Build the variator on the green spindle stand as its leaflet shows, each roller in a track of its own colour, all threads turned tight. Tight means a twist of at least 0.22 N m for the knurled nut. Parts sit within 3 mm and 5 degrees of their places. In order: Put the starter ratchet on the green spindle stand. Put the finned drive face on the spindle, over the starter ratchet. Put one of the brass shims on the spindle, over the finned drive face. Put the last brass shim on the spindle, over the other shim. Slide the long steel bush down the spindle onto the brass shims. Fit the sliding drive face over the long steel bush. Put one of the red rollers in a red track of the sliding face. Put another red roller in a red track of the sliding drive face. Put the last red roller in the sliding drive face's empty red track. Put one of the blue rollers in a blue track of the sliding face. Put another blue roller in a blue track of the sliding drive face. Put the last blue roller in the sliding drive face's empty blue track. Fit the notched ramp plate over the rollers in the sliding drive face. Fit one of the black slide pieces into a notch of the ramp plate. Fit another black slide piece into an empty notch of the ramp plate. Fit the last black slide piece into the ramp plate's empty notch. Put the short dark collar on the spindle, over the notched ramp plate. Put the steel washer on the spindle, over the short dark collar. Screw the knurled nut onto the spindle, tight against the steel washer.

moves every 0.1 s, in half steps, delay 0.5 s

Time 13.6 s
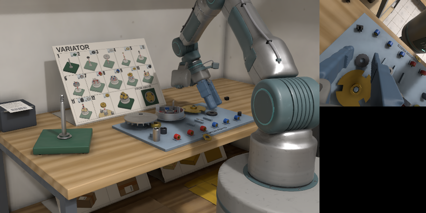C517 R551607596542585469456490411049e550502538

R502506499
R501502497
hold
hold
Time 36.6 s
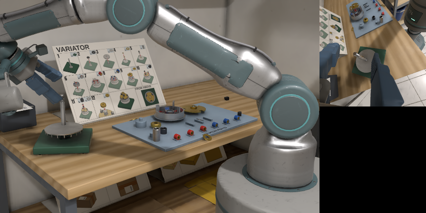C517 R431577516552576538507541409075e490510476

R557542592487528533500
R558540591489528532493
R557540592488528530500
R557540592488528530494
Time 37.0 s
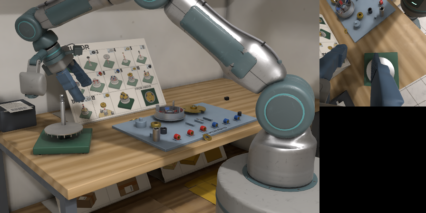C517 R443584536540589520480529406061e502498490

R554542591488526530500
R552540585489524528496
R544536571491522523500
R534532555494518517500
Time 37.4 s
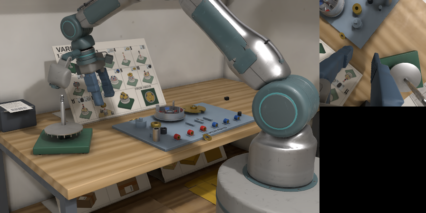C517 R454593556521598503455512411048e514494503

R524528540496512512500
R517526528499508509500
R509516514500504504500
hold
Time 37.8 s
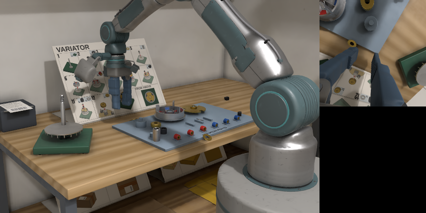C517 R465602575500600491438493422038e524496517

hold
hold
hold
hold
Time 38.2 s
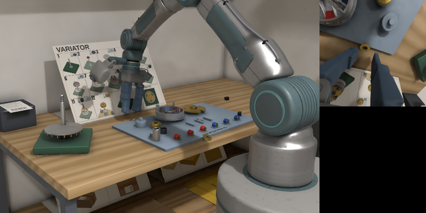C517 R471609585489599487432483429038e528500525

R499498496
R498496494
hold
hold
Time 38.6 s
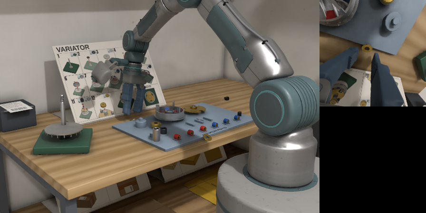C517 R471610586488598487432483429038e529500526

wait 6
R501508502500504500500
R501518504500508500500
R503522503
R503518501500504500495
R504512499
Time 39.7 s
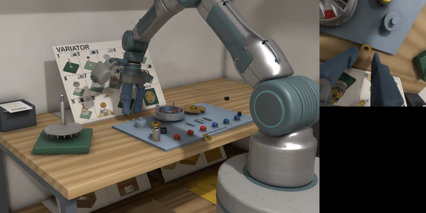C517 R471610585488598487432483429038e528500525

R503508497
R503504497
hold
hold
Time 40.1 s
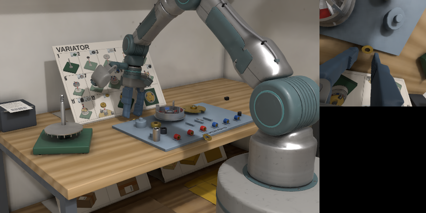C517 R471614586488598488429483432038e528502527

hold
hold
hold
hold
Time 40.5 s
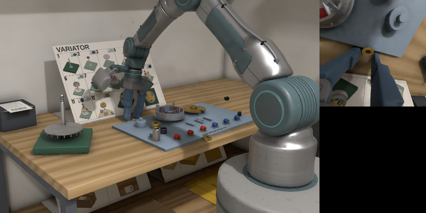C517 R471616586488598488429483432033e528502527

R501502497
R501504497
R501506497
R500504500
R501498497
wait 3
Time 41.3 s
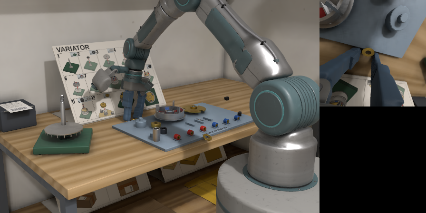C517 R471617586488598488429483432033e528503527

hold
hold
R500498500
R502498499501500502500
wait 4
R499498498500500500494
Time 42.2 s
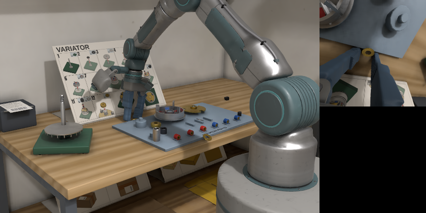C517 R472617586488598488429483432033e527503528

hold
hold
hold
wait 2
R497476493
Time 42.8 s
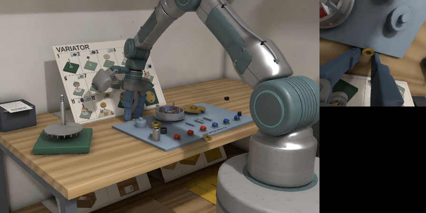C517 R472617586487598488429482432033e528503527

R489454483503500503500
R469436463508500505500
R452430441512500508500
R438428427512500510500
R437432424512500510500
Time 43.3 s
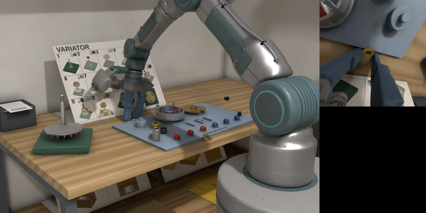C517 R471617586487598488429482432028e528503528

R457458450507500508500
hold
hold
hold
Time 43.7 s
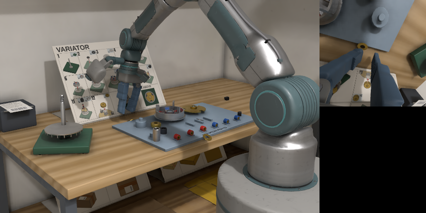C517 R465606579483598493429483431027e529494519

hold
hold
hold
hold
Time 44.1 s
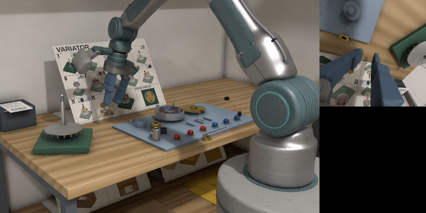C517 R456597569478598499430484430027e529487509

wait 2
R516506515497500497503
R535518536493498492508
R552534557488498490500
R557546564487498488505
R546548549490498491500
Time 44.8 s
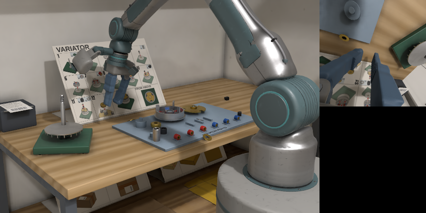C517 R457597569478598498430483430027e529487510

R527542526493500494500
R512522508
hold
R501498497
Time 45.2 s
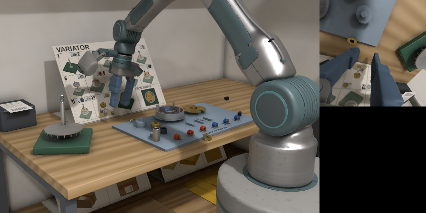C517 R463601576483598494430483431035e529492516

hold
hold
hold
hold
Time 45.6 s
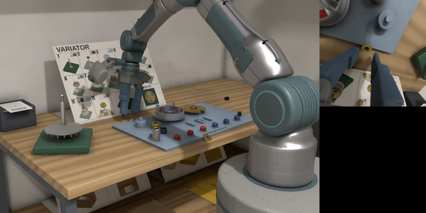C517 R469610583488598487429482431036e528499524

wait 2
R500508500500496500500
R498520501500492500500
R498524501
R502520499
R504512499
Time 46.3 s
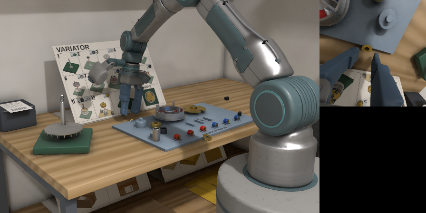C517 R469610583488598488429483431036e528499524

R506510498500500500497
R503506497
R501506497
hold
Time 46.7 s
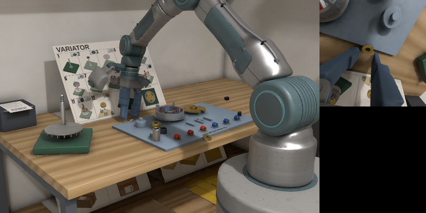C517 R469614584488598487432483429036e527502526

hold
hold
R501498497500500500493
hold
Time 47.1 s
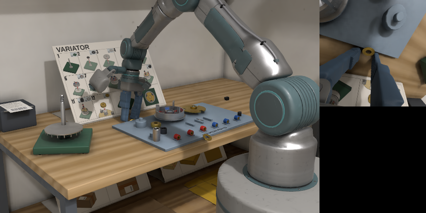C517 R469617584488598487432483429033e526503527

hold
hold
hold
hold
R501494497
